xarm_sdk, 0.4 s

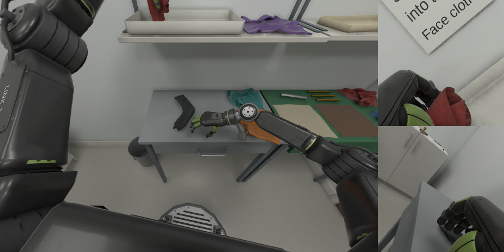R 456 23 831, 0 37 -93, 0 93 37, 62, tips 15 8 124, 21 85 126, 4 85 125, -13 86 121, -28 88 109. L 750 248 1238, 47 4 -88, -88 -7 -47, 22, tips 15 -28 125, 21 -66 125, 4 -64 125, -13 -60 122, -28 -61 109. Base. Head 10 50. Camera 99 14 1301, 63 11 -77, 17 -98 0
right.set_servo_cartesian([456.4, 22.5, 830.7, 158.2, 0.3, -179.9])
right.set_gripper_position(546)
right.move_thumb(15.2, 8.2, 124.5)
right.move_index(21.1, 84.9, 125.6)
right.move_middle(3.6, 84.9, 125.2)
right.move_ring(-12.7, 85.5, 121.3)
right.move_little(-28.0, 87.9, 109.4)
left.set_servo_cartesian([750.4, 247.8, 1237.6, -152.0, 0.0, -85.7])
left.set_gripper_position(198)
left.move_thumb(15.2, -27.9, 124.6)
left.move_index(20.8, -66.0, 125.1)
left.move_middle(3.9, -64.4, 125.3)
left.move_ring(-12.7, -59.8, 122.0)
left.move_little(-27.9, -60.9, 109.2)
base.move(0.0, 0.0, 0.0)
head.move(10.0, 49.9)

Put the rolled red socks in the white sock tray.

right.set_servo_cartesian([456.3, 22.5, 830.8, 158.2, 0.4, -179.9])
right.set_gripper_position(548)
right.move_thumb(15.2, 8.0, 124.5)
right.move_index(21.0, 84.4, 125.6)
right.move_middle(3.6, 84.4, 125.2)
right.move_ring(-12.6, 85.0, 121.3)
right.move_little(-27.9, 87.9, 109.4)
left.set_servo_cartesian([750.0, 248.3, 1232.3, -152.0, 0.0, -85.7])
left.set_gripper_position(181)
left.move_thumb(15.1, -29.5, 124.3)
left.move_index(20.7, -64.4, 124.6)
left.move_middle(4.0, -63.8, 125.1)
left.move_ring(-12.6, -60.0, 121.8)
base.move(0.1, 0.0, 0.0)
